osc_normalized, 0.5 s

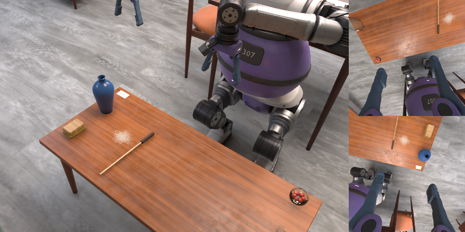R 460 -380 509, 1 -2 -100, -2 -100 2, 100. L 514 66 488, 0 0 -100, 0 -100 0, 100. Camera 1260 447 1080, -58 -43 -69, -62 79 3

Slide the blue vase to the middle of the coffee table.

[-0.027, -0.010, -0.535, -0.276, -0.217, -0.305, -1.00, 0.000, 0.000, 0.000, 0.000, 0.000, 0.000, -1.00]
